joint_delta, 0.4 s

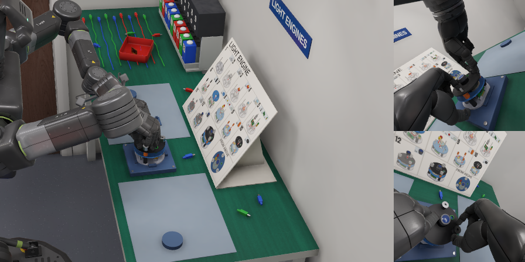R joints 129 19 -114 119 74 -83 123, 463 -56 84, 2 1 -100, 92 -39 2, 12, tips 14 28 124, 15 66 125, 7 45 64, -10 41 57, -22 41 53. L joints 100 51 -107 131 6 -33 83, 462 24 61, 36 -40 -84, -56 62 -54, 28, tips 15 -17 125, 15 -76 126, 6 -44 75, -10 -40 66, -21 -39 60. Torso joints 179. Base. Camera 163 -1469 1246, 24 76 -60, 97 -25 8

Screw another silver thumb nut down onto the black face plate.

R502665471554413804021499t500500500i500500500m499498508r500499507l501497504 L502498496498506499498498t500500500i501505499m500500500r500500500l500500500 B500500500
